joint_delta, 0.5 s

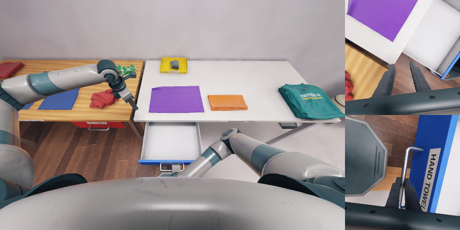R joints 38 11 -128 112 4 -89 38, 232 -6 695, 36 9 -93, 93 -1 36, 12. L joints 74 51 -86 117 75 -80 16, 546 235 1013, 8 -11 -99, -77 -64 0, 40. Torso joints 856. Base. Head 0 57. Camera 127 3 1567, 54 0 -84, 0 -100 0

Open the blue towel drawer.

R484503499507494492513488 L500500500502500500501500 B500500500 E500500
